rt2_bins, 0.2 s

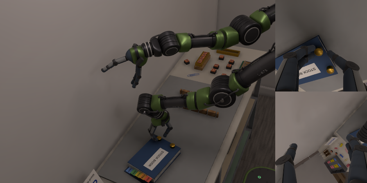R 717 422 481, 56 40 -73, -54 -49 -69, 126, tips 0 -75 145, 12 74 147, -12 74 146. L 612 318 70, 4 5 -100, -71 -70 -7, 31, tips 0 24 145, 12 -24 146, -12 -23 147. Base. Camera 97 1275 1243, 42 -65 -63, -88 -47 -10

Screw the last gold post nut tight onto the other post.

0 128 128 128 128 128 128 0 128 128 128 128 128 128 128 128 128 131 127 128 127 128 213 193 128 128 128 128 128 128 128 128 128 128 128 128
